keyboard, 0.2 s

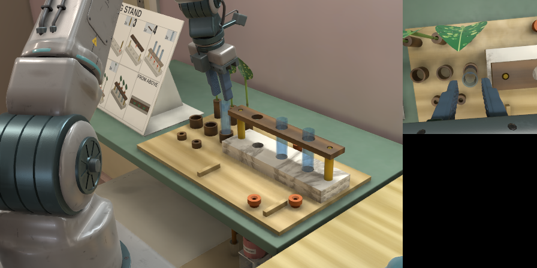R 15 484 1154, 16 98 13, 63 0 -78, 31. Camera 624, -3 45 89, 100 7 0

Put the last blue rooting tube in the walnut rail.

> f4 w1
